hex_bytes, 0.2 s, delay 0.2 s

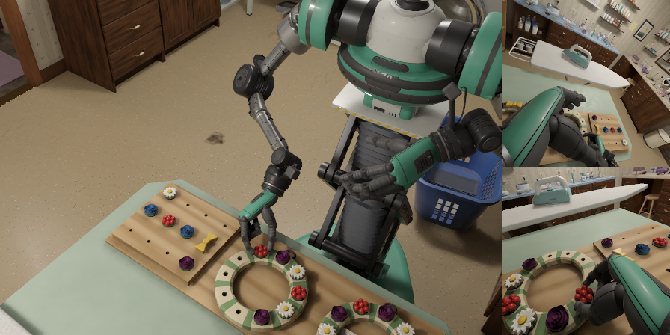R 31 971 745, 17 73 -66, -96 -1 -26, 16, tips 15 25 124, 15 68 125, 7 45 63, -10 43 56, -22 41 51. L 212 647 707, -74 44 51, 51 -12 85, 96, tips 15 12 123, 21 -106 124, 4 -106 125, -13 -107 122, -28 -104 102. Camera 1021, 1 69 73, 100 -1 0

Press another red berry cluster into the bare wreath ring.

7D880581F800800800FB0800800800800800800800800800800800800800800800800800800800800800000800800800800800800800800800800800800800800800
